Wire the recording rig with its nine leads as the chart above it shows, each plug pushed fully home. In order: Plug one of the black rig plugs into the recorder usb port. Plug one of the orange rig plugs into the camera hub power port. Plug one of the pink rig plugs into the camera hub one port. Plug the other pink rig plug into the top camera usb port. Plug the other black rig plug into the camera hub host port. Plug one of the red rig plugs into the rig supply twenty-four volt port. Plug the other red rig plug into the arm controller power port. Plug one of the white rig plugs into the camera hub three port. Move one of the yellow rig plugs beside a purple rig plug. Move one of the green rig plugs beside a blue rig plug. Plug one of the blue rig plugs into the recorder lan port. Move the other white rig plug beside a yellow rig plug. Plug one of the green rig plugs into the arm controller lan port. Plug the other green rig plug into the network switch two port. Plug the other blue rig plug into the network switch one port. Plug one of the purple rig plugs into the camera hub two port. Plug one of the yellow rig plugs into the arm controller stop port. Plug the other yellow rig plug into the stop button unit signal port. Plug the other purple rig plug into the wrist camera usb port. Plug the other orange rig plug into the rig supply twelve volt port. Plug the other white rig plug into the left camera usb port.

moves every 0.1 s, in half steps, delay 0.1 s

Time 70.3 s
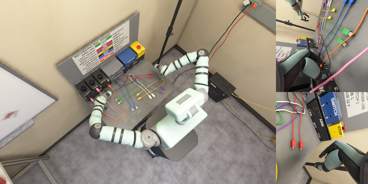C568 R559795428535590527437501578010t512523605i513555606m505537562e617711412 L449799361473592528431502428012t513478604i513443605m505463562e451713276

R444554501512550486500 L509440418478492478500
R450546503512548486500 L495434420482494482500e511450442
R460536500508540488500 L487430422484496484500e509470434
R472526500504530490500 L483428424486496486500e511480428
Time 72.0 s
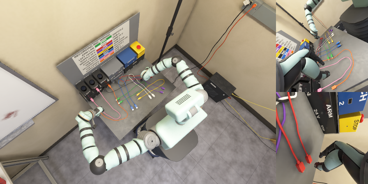C568 R546808428556582514475500597010t512523605i513555606m505537562e585723406 L445762315500600500439500421012t513478604i513443605m505463562e461702235

R504494498 L504496498
hold
L504496500
hold
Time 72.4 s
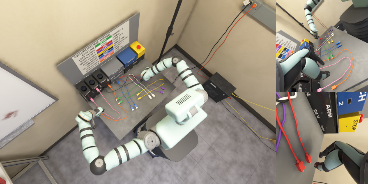C568 R546808428556582514475500597010t512523605i513555606m505537562e585722406 L445762315500600500439500421012t513478604i513443605m505463562e461702235

hold
R504514500
R502532498
R502538498
R502534500
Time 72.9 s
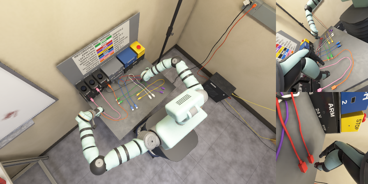C568 R546811428556582514475500597010t512523605i513555606m505537562e584725406 L445762315500600500439500421012t513478604i513443605m505463562e461702235

R502526500
R504518500
hold
R502500498
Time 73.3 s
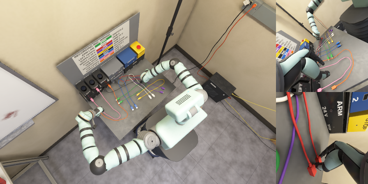C568 R546818428556582514475500597010t512523605i513555606m505537562e583730405 L445762315500600500439500421012t513478604i513443605m505463562e461702235

hold
hold
hold
hold
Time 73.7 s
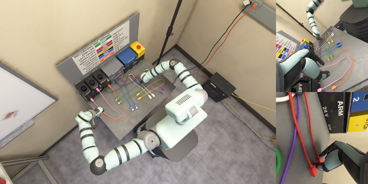C568 R546818428556582514475500597010t512523605i512555606m505537562e583731405 L445762315500600500439500421012t513478604i513443605m505463562e461702235

Rt501504500i501495500
Rt501506500i501494500
Ri501493500
Rt500505500i501492500
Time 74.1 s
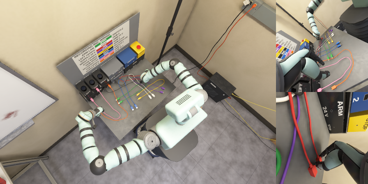C568 R546818428556582514475500597005t513527605i513552606m505537562e583731405 L445762315500600500439500421012t513478604i513443605m505463562e461702235

Rt500502500
Rt501507497i502490496m500500499
Rt501514495i503484493m500500497
Rt502519493i504481491
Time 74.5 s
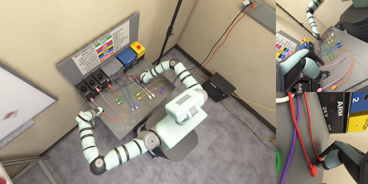C568 R546818428556582514475500597002t513528605i513549607m505537562e583731405 L445762315500600500439500421012t513478604i513443605m505463562e461702235

R504496500m500500497
R502484500t502519493m500500497
R498470498500494502500t502516494i503484494
R486454496502482502500t501510497i502490497m500500497
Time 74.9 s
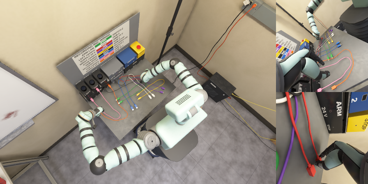C568 R546816428555582514474500597001t513529605i513548606m505537558e583730405 L445762315500600500439500421012t513478604i513443605m505463562e461702235

R472446494500468500500t501509497i501491497
R452446493500454498500m500500498
R436452491500442500500t501510497i501489496m500500498
R426466489500436500500t501512496i502488495m500500498
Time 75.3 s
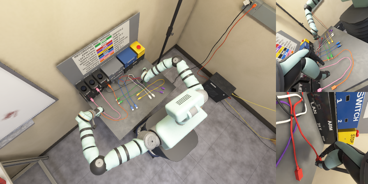C568 R537806427549582530448500585002t513528604i513549606m505537555e585722406 L445762315500600500439500421012t513478604i513443605m505463562e461702235

R422476489500434500500t502514496i503486495
R418484489500434500500t502516494i503485494m500501498e498498498
R418486489500434502500t502517494i503483494e492498496
R420484487500434502500t502518493i502481492
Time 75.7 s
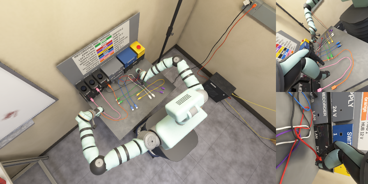C568 R518801425530581550414501550002t513529604i515549606m505538553e585721406 L445762315500600500439500421012t513478604i513443605m505463562e461701235

R426480483500434502500t503518493
R436474471500432502500
R448470463500432502500t505517494
R458466456498434502500e500470496
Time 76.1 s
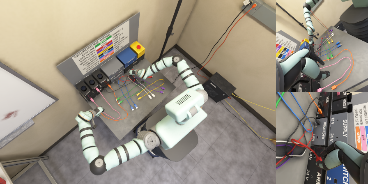C568 R500796419498581559400501496001t511529604i515549606m505538552e585718406 L445762315500600500439500421012t513478604i513443605m505463562e461702235

R461464454498434500500
R464464456498434500500t505518493
R466468460498436500500
R470474472498446502500
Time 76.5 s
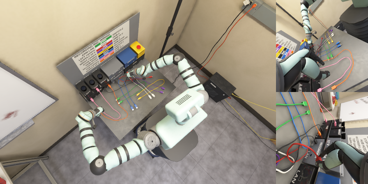C568 R491789411474581552411501454002t512529604i515549606m505538552e583711404 L445762315500600500439500421012t513478604i513443605m505463562e461702235

R474480486498458502500
R482490498500476500500
R490496504500490500500t504515495i501484494
R496498504t504510497i500489496
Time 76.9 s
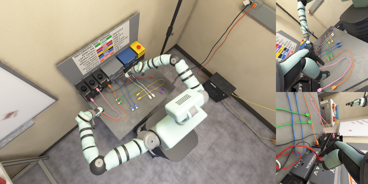C568 R485787408461581544426501433002t513529604i514549606m505538552e576705397 L445762315500600500439500421012t513478604i513443605m505463562e461701235

Rt503509497i501492497
hold
Rt500509497
R502496500i501490497
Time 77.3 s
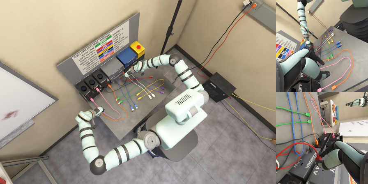C568 R485787409461581543426501432002t516529604i513550606m505538552e575705396 L445762315500600500439500421012t513478604i513443605m505463562e461702235

R496496504500498500500
R488494508500496500500
R486492512
R488492510500498502500
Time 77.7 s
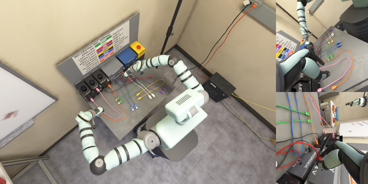C568 R482786410460581542428501431002t515529604i513550606m505538552e573705395 L445762315500600500439500421012t513478604i513443605m505463562e461702235

R494494506500498502500
hold
hold
Rt499508498i502490497
